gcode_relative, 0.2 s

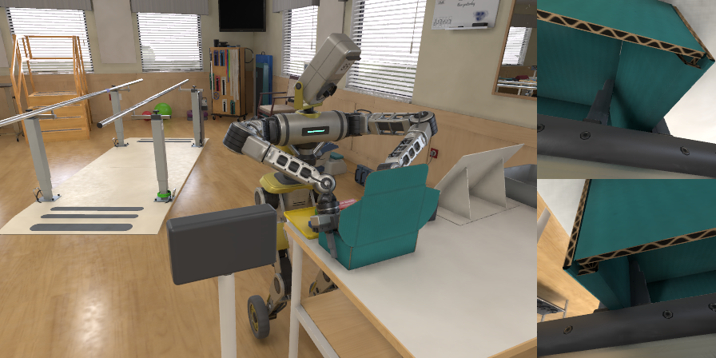R 544 -138 819, 43 3 -90, -7 100 0, 9. L 525 90 822, 33 2 -94, -7 100 0, 32. Base. Camera 1340 -657 1399, -88 33 -35, 35 94 1

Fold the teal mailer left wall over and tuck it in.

T1 G91 G1 X0.0 Y0.0 Z0.0 A0.0 B0.0 C0.0 S1.8
T2 G91 G1 X0.0 Y2.4 Z-1.0 A0.2 B0.4 C0.0 S22.3
